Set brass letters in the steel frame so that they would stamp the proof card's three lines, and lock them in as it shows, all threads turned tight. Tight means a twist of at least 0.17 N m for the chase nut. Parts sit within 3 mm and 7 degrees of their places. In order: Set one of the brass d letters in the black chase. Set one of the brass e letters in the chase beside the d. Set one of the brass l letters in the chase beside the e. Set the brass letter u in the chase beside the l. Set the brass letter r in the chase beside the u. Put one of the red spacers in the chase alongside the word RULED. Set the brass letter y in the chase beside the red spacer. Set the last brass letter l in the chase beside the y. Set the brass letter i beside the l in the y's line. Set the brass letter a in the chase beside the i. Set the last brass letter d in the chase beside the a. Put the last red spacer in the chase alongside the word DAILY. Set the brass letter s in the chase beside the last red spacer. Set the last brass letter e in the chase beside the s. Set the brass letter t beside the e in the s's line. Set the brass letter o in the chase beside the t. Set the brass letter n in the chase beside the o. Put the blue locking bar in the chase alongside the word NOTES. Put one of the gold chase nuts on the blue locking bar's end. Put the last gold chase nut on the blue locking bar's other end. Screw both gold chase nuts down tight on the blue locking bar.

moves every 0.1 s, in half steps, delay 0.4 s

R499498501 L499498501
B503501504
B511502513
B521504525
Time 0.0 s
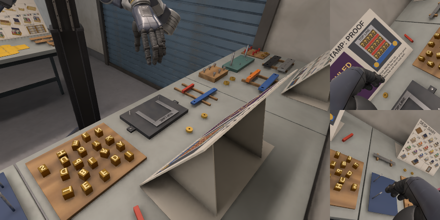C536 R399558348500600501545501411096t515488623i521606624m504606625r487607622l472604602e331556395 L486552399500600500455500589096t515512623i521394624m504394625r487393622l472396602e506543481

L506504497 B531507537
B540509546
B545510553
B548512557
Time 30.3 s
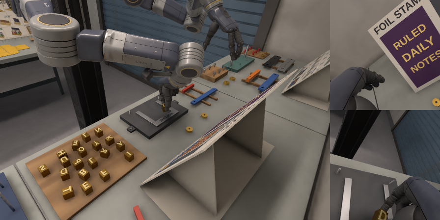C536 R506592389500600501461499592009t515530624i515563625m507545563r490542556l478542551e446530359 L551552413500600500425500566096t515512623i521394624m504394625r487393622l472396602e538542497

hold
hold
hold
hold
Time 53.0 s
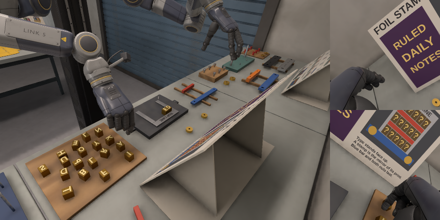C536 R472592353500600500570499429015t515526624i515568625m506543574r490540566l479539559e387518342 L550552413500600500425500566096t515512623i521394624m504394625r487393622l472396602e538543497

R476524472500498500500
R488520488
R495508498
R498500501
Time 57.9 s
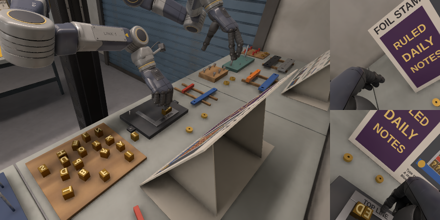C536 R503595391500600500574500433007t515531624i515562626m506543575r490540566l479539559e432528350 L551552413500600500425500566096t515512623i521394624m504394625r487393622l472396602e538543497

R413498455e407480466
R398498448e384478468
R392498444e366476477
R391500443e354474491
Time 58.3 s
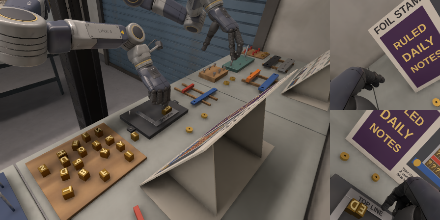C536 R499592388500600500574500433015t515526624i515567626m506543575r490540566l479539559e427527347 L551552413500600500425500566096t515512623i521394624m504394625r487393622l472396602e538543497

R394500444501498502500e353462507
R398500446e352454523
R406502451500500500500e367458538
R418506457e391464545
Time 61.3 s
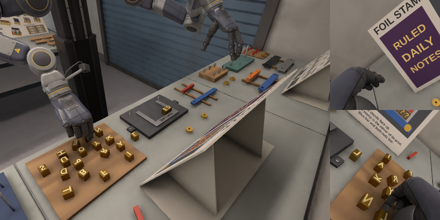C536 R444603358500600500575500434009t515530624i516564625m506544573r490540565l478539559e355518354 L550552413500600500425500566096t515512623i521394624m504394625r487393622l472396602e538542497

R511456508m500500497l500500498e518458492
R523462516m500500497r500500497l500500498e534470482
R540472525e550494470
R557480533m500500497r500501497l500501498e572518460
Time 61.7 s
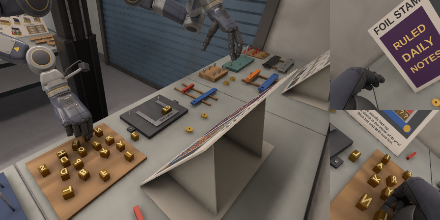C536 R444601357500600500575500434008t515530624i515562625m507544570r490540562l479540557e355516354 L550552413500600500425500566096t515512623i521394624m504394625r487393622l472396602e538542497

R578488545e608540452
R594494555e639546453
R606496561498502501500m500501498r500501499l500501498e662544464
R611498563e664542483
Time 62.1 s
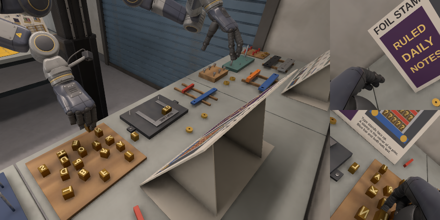C536 R449593360500600500575500434008t515530624i515562625m507544567r490540559l479540554e361510351 L550552413500600500425500566096t515512623i521394624m504394625r487393622l472396602e538543497

R612498565e656538504
R610500566r499501499e647530522
R601500561e627522531
R589504553e606516537
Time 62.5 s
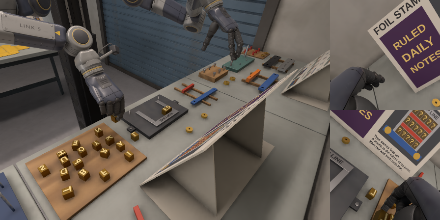C536 R469592371500600500575500433008t515530624i515562625m507544564r490541557l478541552e389519341 L550552413500600500425500566096t515512623i521394624m504394625r487393622l472396602e538542497

R563510537
R537514522
R514510511
hold
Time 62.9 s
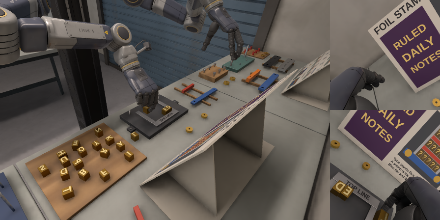C536 R493592385499600500574500433008t515530624i515562625m507545563r490542556l478542551e421525345 L551552413500600500425500566096t515512623i521394624m504394625r487393622l472396602e538543497

hold
hold
R499510498499502498500
R501522497
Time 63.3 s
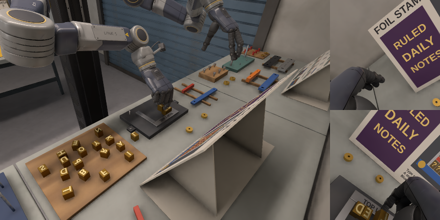C536 R503595391499600500574500433008t515530624i515562625m507545563r490543556l478542551e432528350 L551552413500600500425500566096t515512623i521394624m504394625r487393622l472396602e538543497

R499526498502502499500
R498524501
R498518501e504504503
R500510500
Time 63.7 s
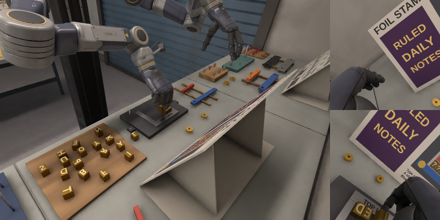C536 R503595390500600500574500433008t515530624i515562625m507545563r490543556l478542551e432529350 L550552413500600500425500566096t515512623i521394624m504394625r487393622l472396602e538543497

R503504501
R504500503
hold
R501500502
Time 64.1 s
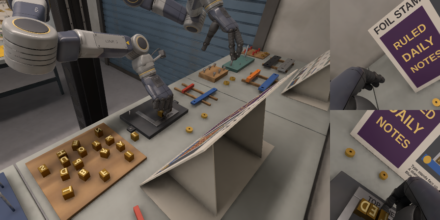C536 R503601390500600500573500432008t515530624i515562625m507545563r490543556l478542551e432532351 L551552413500600500425500566096t515512623i521394624m504394625r487393622l472396602e538543497

hold
hold
Rt501511497i501491498
Rt500504499i500497499
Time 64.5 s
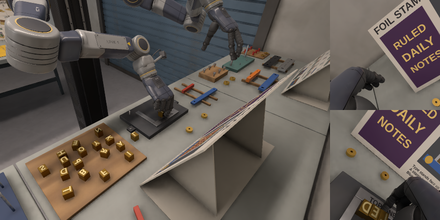C536 R504602390500600500573500432008t515530624i515562625m507545563r490543556l478542551e433532351 L550552413500600500425500566096t515512623i521394624m504394625r487393622l472396602e538543497

Rt500499500i500501500
Rt500498500i500502500
Rt500498500i500503500
hold
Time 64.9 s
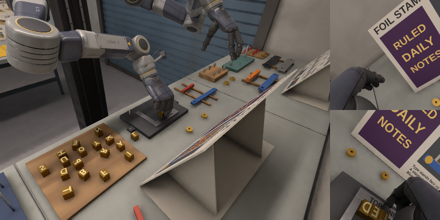C536 R504602390500600500573500432009t515530624i515562625m507545563r490543556l478542551e433532351 L550552413500600500425500566096t515512623i521394624m504394625r487393622l472396602e538543497

hold
Ri500502500
R498496501
R498480501
R497464499500502500500m500500502r500499501l500499501
R487460491500506500500m500499505r500498503
R473464480500514500500t501499500i500501500m500499507r500498506l501498505
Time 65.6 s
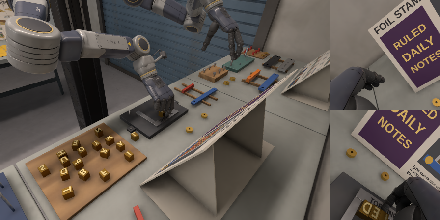C536 R504602390500600500573500432013t514527624i515565625m507545563r490543556l478542551e433532351 L551552413500600500425500566096t515512623i521394624m504394625r487393622l472396602e538543497

R454474462500526500500i500501501m500498505l501499503e470484483
R435486446500536500500t500499500m500498504l500499502e455492479
R419494434500546500500m500499503r500500502l501498503e441502477
R411498427500556500500r500500502e438506480
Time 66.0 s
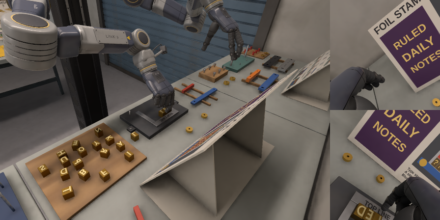C536 R503596390500600500572500431014t514527624i515566625m507544565r490541557l478541552e432530350 L551552413500600500425500566096t515512623i521394624m504394625r487393622l472396602e538543497

R407500424499564503500r500500502e437512483
R406500422499568503500m499501502r500500502l500500501e434516487
R407500424501570502500r500500502l500501501e434514491
R407500424501570502500e440482490
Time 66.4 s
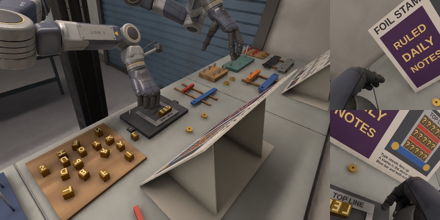C536 R490592379501600500552500414014t515526624i515568626m507542571r490540562l478539555e422528346 L551552413500600500425500566096t515512623i521394624m504394625r487393622l472396602e538543497

R406500422499568503500i499500500m500501501l500501501e444450489
R408500422498566501500e439454493
R412502426500562500500l500500501e437464498
R415504432501554502500e442472503
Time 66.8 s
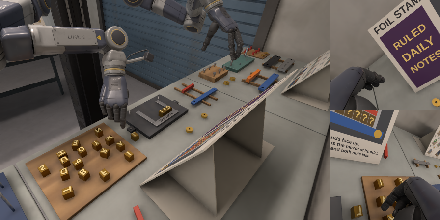C536 R470592362501600500505500400014t515526624i516567626m506543573r490540565l479538558e407531342 L550552413500600500425500566096t515512623i521394624m504394625r487393622l472396602e538543497

R427510439499544503500e447492505
R443518454498532501500e459506506
R462524471500522500500
R480524485500514500500
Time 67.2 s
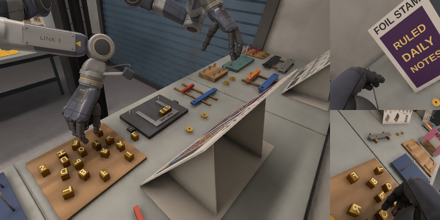C536 R451592345501600500457500410015t515526624i515568626m506543574r490540566l478539559e393522341 L550552413500600500425500566096t515512623i521394624m504394625r487393622l472396602e538543497

R491514495
R497504499
hold
hold
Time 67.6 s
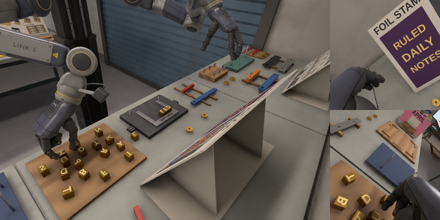C536 R438596334500600500435500424015t515526624i515568626m506543574r490540566l478539559e383521342 L550552413500600500425500566096t515512623i521394624m504394625r487393622l472396602e538543497

R499510503
R499522503500502500500
R498524501
R498518501
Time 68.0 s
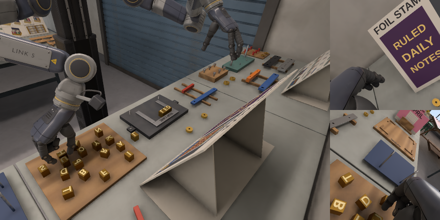C536 R437598333500600500433500426015t515526624i515568626m506543574r490540566l478539559e383523342 L550552413500600500425500566096t515512623i521394624m504394625r487393622l472396602e538543497

R499510503
hold
hold
hold
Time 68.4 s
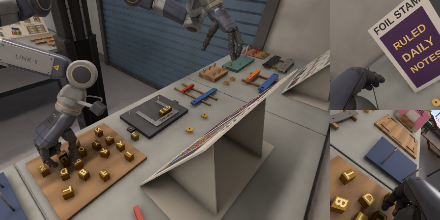C536 R437602333500600500432500427015t515526624i515568626m506543574r490540566l478539559e383525343 L550552413500600500425500566096t515512623i521394624m504394625r487393622l472396602e538543497

Rt500505500i501493500
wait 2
Rt500504500
Rt500502500i500495499
Rt501507498i501490497m500500498r500500498l501501498
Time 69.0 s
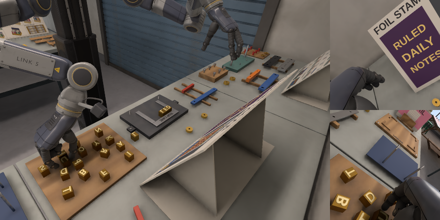C536 R437603334500600500432500427013t515527624i515566626m506543574r490540566l478539559e383526343 L550552413500600500425500566096t515512623i521394624m504394625r487393622l472396602e538543497

Rt501512496i502485495m500500497r500500497
Ri502487495m500500497l501501497
R498490501t501513496m500500497r500500497
R498472501m500500497r500500497l500500498e499480498
R496460502m500500497l500500498
R490464507m500500497r500500497l500500498
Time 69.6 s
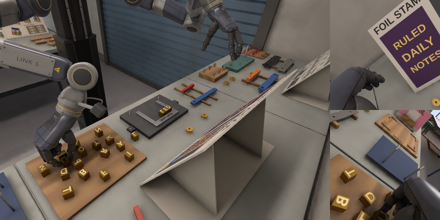C536 R437603333500600500432500427006t515531624i516559625m506544573r490540564l479540558e383526343 L550552413500600500425500566096t515512623i521394624m504394625r487393622l472396602e538543497

R476474511
R463484515m500500497r500501497l500501498
R454494519
R452502520m500500497r500501498l500501498e461492512
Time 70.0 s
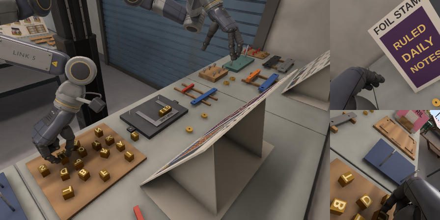C536 R437598333500600500432500427005t515531624i516559625m506544569r490540561l479540555e383523342 L550552413500600500425500566096t515512623i521394624m504394625r487393622l472396602e538542497

R461510516e471494509
R474522510
R487530506m500501498r500501499l500501499
R495534504
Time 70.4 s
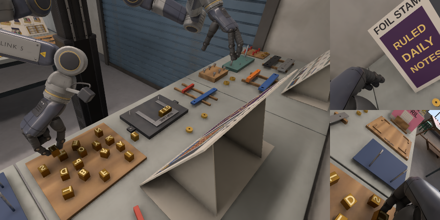C536 R430595336500600500432500427005t515531624i516559625m506544566r490541558l478541553e375521344 L550552413500600500425500566096t515512623i521394624m504394625r487393622l472396602e538543497

R499526503
R499512503r499502499
hold
hold
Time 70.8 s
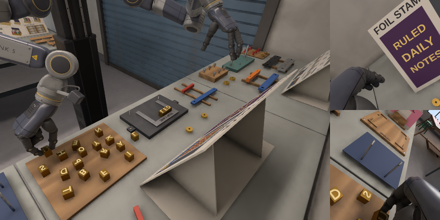C536 R424600338500600500432500427006t515531624i516559625m506544564r490541557l478542551e371522346 L550552413500600500425500566096t515512623i521394624m504394625r487393622l472396602e539543496

hold
Rt501507498i501494498
Rt500501500i500499500
Rt500498500i500501500
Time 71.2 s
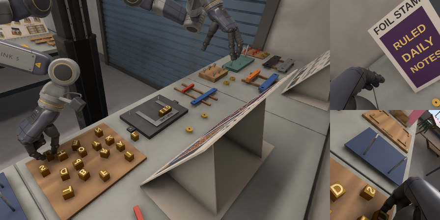C536 R423603339500600500432500427006t515531624i516559625m506545562r489543555l478542551e371524346 L550552413500600500425500566096t515512623i521394624m504394625r487393622l472396602e539543496

Rt500497500i500502500
Rt500497500i500502500
hold
Rt501500500i499503500m500499503r500499502l501499502
Rt500501500m500499504r500498505l500499502
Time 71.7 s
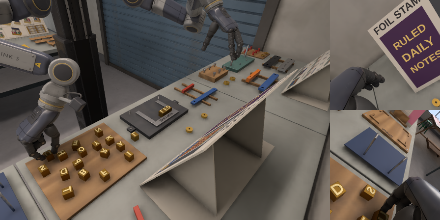C536 R423603338500600500432500427009t515529624i516561625m506545562r489543555l478542551e371524346 L550552413500600500425500566096t515512623i521394624m504394625r487393622l472396602e539543496

Ri500503500m500499508r500499504l501498505e499512503
Rr500498506l501497504e487538510
R500500500i500501500m500500503r500500504l501499505e478562519
Rm500500502r500501503l500499504e481572525
Rt500499500m500500502r500500502l500500502e483568526
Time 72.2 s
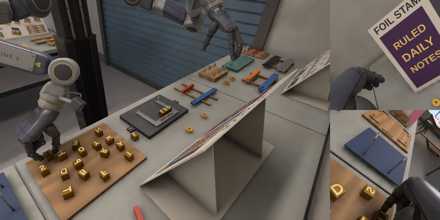C536 R423603338500600500432500427011t515528624i515564625m507544565r490542558l478541552e371524346 L550552413500600500425500566096t515512623i521394624m504394625r487393622l472396602e539543496

R499498503l500500501e487566528
R499486503m500500502r500499501l501500501
R498468501m500500502r500499501
R498466501498490501500
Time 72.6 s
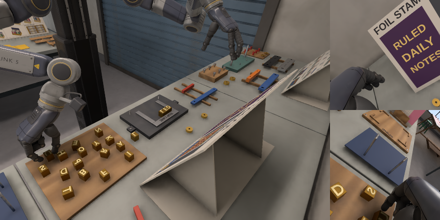C536 R424603338500600500432500427012t515528624i515566625m507544570r490541563l478539558e367535350 L550552413500600500425500566096t515512623i521394624m504394625r487393622l472396602e538542497

R499482503500474500500r500500501e483468497
R502496504500452500500e469460504
R499500503500432500500
R499498503499418498500e434432529
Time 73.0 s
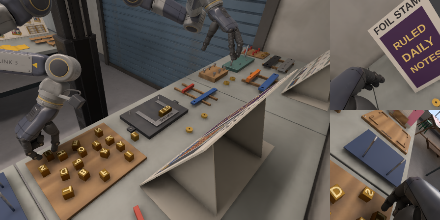C536 R423600338500600500432500427012t515527624i515566625m507543573r490540565l479539559e365543353 L550552413500600500425500566096t515512623i521394624m504394625r487393622l472396602e538543497

R500496504499412498500
R500498504499408498500e428414549
R500498504499406498500
R500498504500410500500
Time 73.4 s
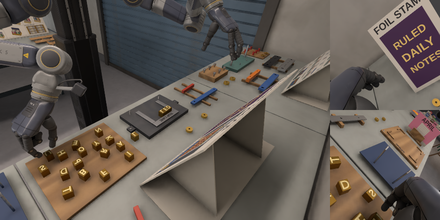C536 R424598338499600500460500408012t515527624i515566625m507543574r490540566l479539560e358534354 L550552413500600500425500566096t515512623i521394624m504394625r487393622l472396602e538543497

R499498503501418497500e485402529
R498498501501434497500
R498496501501454497500
R501498502501472497500
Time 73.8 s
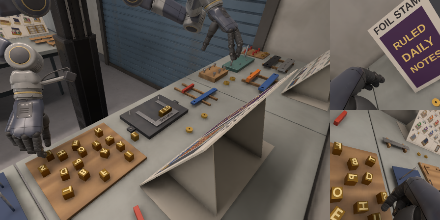C536 R424598338499600500527500404012t515527624i515566625m507543574r490540566l479539560e343516364 L550552413500600500425500566096t515512623i521394624m504394625r487393622l472396602e538543497

hold
R498498501
hold
hold
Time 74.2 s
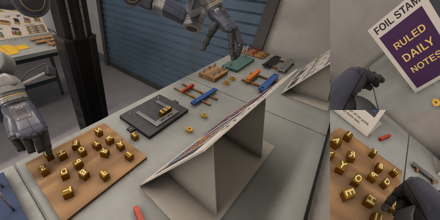C536 R424598339500600500570500429012t515527624i515566625m507543574r490540566l479539560e344499367 L550552413500600500425500566096t515512623i521394624m504394625r487393622l472396602e538542497

R500506500498500501500
R499518498498498501500
R497524499
R498522501
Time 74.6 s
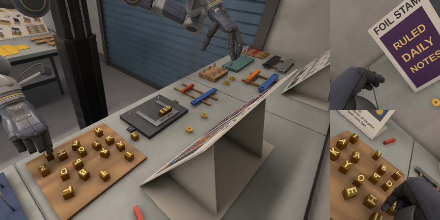C536 R424598339500600500574500432012t515527624i515566625m507543574r490540566l479539560e344496367 L550552413500600500425500566096t515512623i521394624m504394625r487393622l472396602e538543497

R499514503
hold
hold
Ri500499500
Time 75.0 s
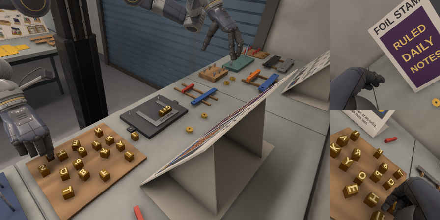C536 R424601338500600500574500433012t515527624i515566625m507543574r490540566l479539560e344501367 L550552413500600500425500566096t515512623i521394624m504394625r487393622l472396602e538543497

Rt500501500i500498500
Rt501506499i501494499m500500499r500500499l500500499
Rt500504500i500497500m500500501r501500500l500501500
Rt500503499i500496499m499500500r501500500l500500499
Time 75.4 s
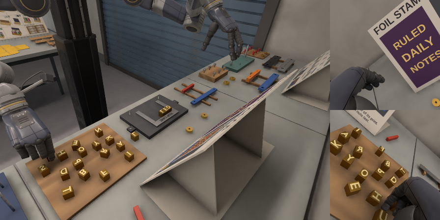C536 R424603338500600500574500433012t515527624i515566625m507543574r490540566l479539560e343503366 L550552413500600500425500566096t515512623i521394624m504394625r487393622l472396602e538542497

Rt501507498i501491497m500500498r500500498l500500498
Rt501513496i502486495m500500497r499500497
Rm500500497l501500497
R498498501t501513496m500500497r500500497e492512506
Rm500500497r500500497l501501498e485522511
